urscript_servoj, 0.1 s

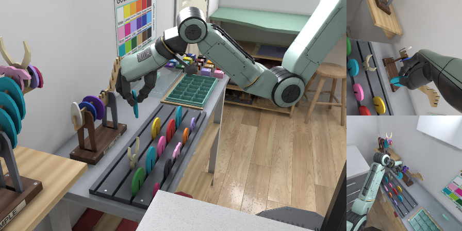R joints -29 22 108 -16 -88 -12, 641 237 166, 21 -28 -94, 87 48 5, 2, tips 19 45 149, 31 65 150, 8 67 149, -13 51 68. Torso joints 659. Base. Camera 343 1002 580, 21 -84 -50, -97 -26 3
servoj([-0.4981, 0.3759, 1.8854, -0.2741, -1.5344, -0.2097])
rq_move(251)
set_thumb([0.019, 0.045, 0.149])
set_index([0.031, 0.065, 0.150])
set_middle([0.008, 0.067, 0.149])
set_ring([-0.013, 0.051, 0.068])
set_torso([0.659])
set_base([0.000, 0.000, 0.0000])

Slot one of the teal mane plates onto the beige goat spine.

servoj([-0.4219, 0.4080, 1.9023, -0.1177, -1.5561, -0.3950])
rq_move(254)
set_thumb([0.020, 0.056, 0.145])
set_index([0.030, 0.059, 0.148])
set_middle([0.008, 0.064, 0.148])
set_ring([-0.013, 0.050, 0.068])
